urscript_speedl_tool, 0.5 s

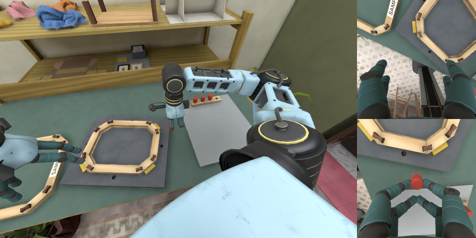R -13 436 319, 1 100 1, -18 -1 98, 18, tips 18 -16 131, 19 18 131, -19 6 127, -19 -5 127. L -321 326 92, 0 100 0, 78 0 62, 112, tips 19 66 131, 19 -66 131, -19 -66 131, -19 66 131. Base. Head -39 52. Camera 1428, 0 79 62, 100 0 0

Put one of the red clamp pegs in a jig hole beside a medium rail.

speedl(in_tool([0.078, -0.051, 0.077, 0.01, 0.00, -0.12]), a=5) # right
rq_move(248) # right
set_thumb([0.000, -0.001, 0.000]) # right
set_index([0.000, 0.000, 0.000]) # right
set_middle([0.000, 0.000, 0.000]) # right
set_ring([0.000, 0.000, 0.000]) # right
speedl(in_tool([0.000, -0.001, 0.000, 0.00, 0.00, 0.00]), a=5) # left
rq_move(0) # left
set_thumb([0.000, 0.000, 0.000]) # left
set_index([0.000, 0.000, 0.000]) # left
set_middle([0.000, 0.000, 0.000]) # left
set_ring([0.000, 0.000, 0.000]) # left
set_base([0.000, 0.000, 0.000])
set_head([0.00, 0.00])
